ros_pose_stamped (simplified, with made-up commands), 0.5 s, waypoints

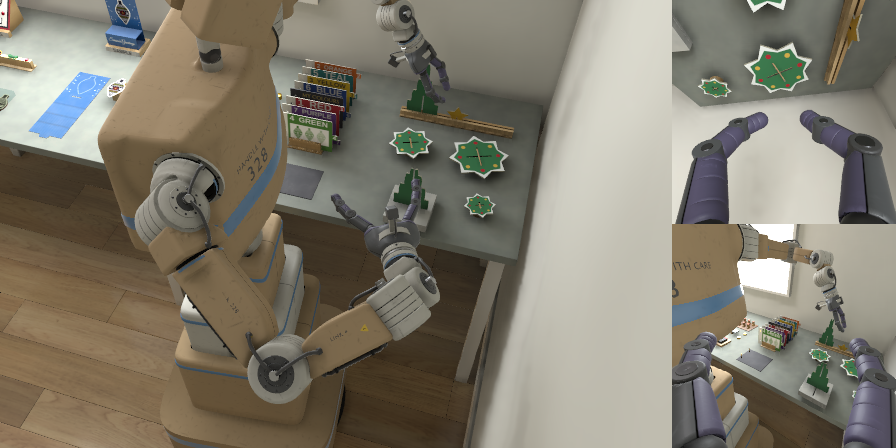R 329 -88 390, -36 93 -7, 93 36 5, 126, tips 0 -74 146, 0 74 147. L 431 436 213, 57 -5 -82, 17 98 5, 30, tips 0 24 146, 0 -23 146. Base. Camera 400 -906 1293, -11 63 -77, 98 17 0
right_pose: {position: {x: 0.3291, y: -0.0878, z: 0.3901}, orientation: {x: -0.397, y: -0.614, z: -0.401, w: 0.552}}
right_gripper: {position: 0.1261}
right_thumb: {thumb_x: 0.0000, thumb_y: -0.0744, thumb_z: 0.1461}
right_index: {index_x: 0.0000, index_y: 0.0736, index_z: 0.1467}
left_pose: {position: {x: 0.4315, y: 0.4359, z: 0.2129}, orientation: {x: 0.088, y: 0.950, z: 0.001, w: 0.300}}
left_gripper: {position: 0.0304}
left_thumb: {thumb_x: 0.0000, thumb_y: 0.0237, thumb_z: 0.1459}
left_index: {index_x: 0.0000, index_y: -0.0233, index_z: 0.1463}
base: {forward: 0.0000, left: 0.0000, turn_left: 0.000}

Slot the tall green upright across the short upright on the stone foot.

right_pose: {position: {x: 0.3291, y: -0.0875, z: 0.3901}, orientation: {x: -0.397, y: -0.614, z: -0.401, w: 0.552}}
left_pose: {position: {x: 0.3641, y: 0.5735, z: 0.2180}, orientation: {x: 0.064, y: 0.983, z: 0.002, w: 0.173}}
left_gripper: {position: 0.0306}
left_thumb: {thumb_x: 0.0000, thumb_y: 0.0236, thumb_z: 0.1459}
left_index: {index_x: 0.0000, index_y: -0.0234, index_z: 0.1462}
base: {forward: 0.0001, left: 0.0001, turn_left: 0.000}
